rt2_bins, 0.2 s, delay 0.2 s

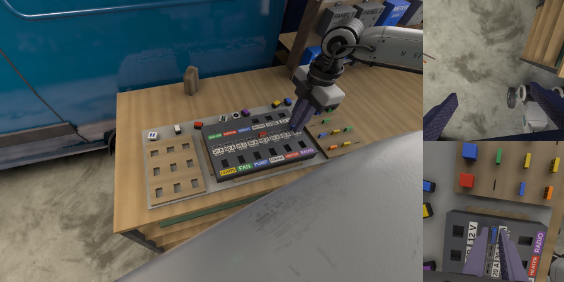R 356 -445 65, 0 0 -100, -98 21 0, 19. L 349 400 276, 0 0 -100, 20 -98 0, 128. Base. Head -28 53. Camera 135 -35 505, 53 -28 -80, -47 -88 0

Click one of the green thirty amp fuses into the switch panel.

0 124 121 144 128 128 128 211 128 128 128 128 128 128 0 128 128 128 128 128
